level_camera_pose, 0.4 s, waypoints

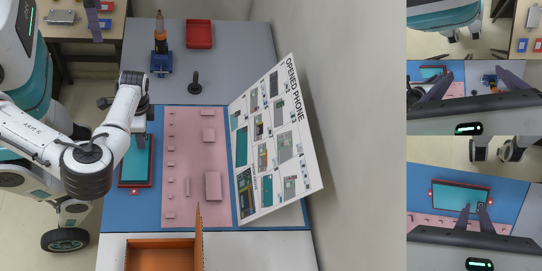R -123 933 575, 0 100 0, -4 0 100, 26. L -252 696 816, 0 100 0, -18 0 98, 128. Base. Camera 981, 6 84 54, 100 -7 0
R469733394500600500496500600026 L437674454500600500482500598128 B500500500

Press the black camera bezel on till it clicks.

R469736394500600500496500600026
